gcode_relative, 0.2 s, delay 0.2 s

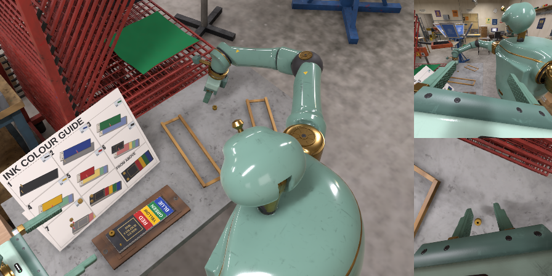R 485 -542 45, 25 6 -97, 23 -97 0, 44. L 388 228 438, -35 -93 -7, -90 36 -23, 110. Base. Camera 8 410 1201, 27 -53 -80, -89 -45 0

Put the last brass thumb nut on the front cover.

T1 G91 G1 X-15.1 Y4.4 Z-2.9
